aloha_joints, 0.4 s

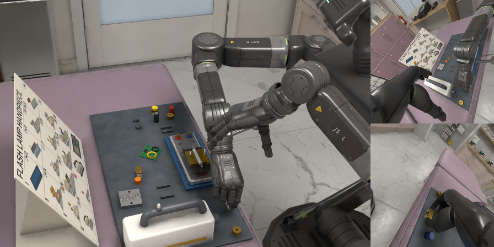R joints 108 23 -94 101 95 -49 -10, 487 62 31, 0 0 -100, 8 100 0, 12, tips 15 28 125, 15 66 125, 6 44 74, -10 40 66, -22 39 60. L joints 127 48 -70 104 98 -85 21, 521 149 291, 0 0 -100, -77 64 0, 96, tips 15 12 123, 21 -106 124, 4 -106 125, -13 -107 122, -28 -104 102. Torso joints 97. Camera 922 867 950, -28 -75 -60, -94 33 3
[2.213, 0.836, -1.216, 1.812, 1.718, -1.476, 0.369, 1.00, 0.015, 0.012, 0.123, 0.021, -0.106, 0.124, 0.004, -0.106, 0.125, -0.013, -0.107, 0.122, -0.028, -0.104, 0.102, 1.880, 0.407, -1.641, 1.761, 1.659, -0.863, -0.179, 0.12, 0.015, 0.028, 0.125, 0.015, 0.066, 0.125, 0.006, 0.044, 0.074, -0.010, 0.040, 0.066, -0.022, 0.039, 0.060, 0.097]

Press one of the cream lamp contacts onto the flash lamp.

[2.216, 0.835, -1.215, 1.812, 1.719, -1.477, 0.369, 1.00, 0.015, 0.012, 0.123, 0.021, -0.106, 0.124, 0.004, -0.106, 0.125, -0.013, -0.107, 0.122, -0.028, -0.104, 0.102, 2.012, 0.461, -1.640, 1.847, 1.606, -0.886, 0.118, 0.00, 0.017, 0.049, 0.118, 0.018, 0.046, 0.119, 0.006, 0.044, 0.069, -0.009, 0.040, 0.061, -0.021, 0.039, 0.056, 0.096]
